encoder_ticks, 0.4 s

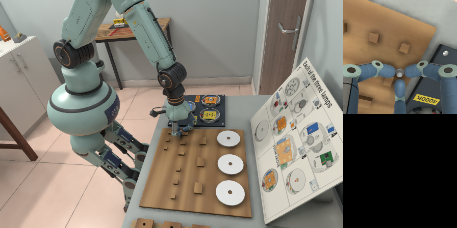R joints 19 35 111 6 26 -105, 414 -149 12, 0 0 -100, 16 99 0, 18, tips 0 -17 133, 15 9 133, -15 9 133. Torso joints 264. Base. Camera 596 -784 617, -25 75 -61, 97 20 -14
2259,2443,3317,2119,2343,857,18,0,-17,133,15,9,133,-15,9,133,264,0,0,2048

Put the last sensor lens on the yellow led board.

2259,2452,3315,2121,2335,856,18,0,-17,133,15,9,133,-15,9,133,264,0,0,2048
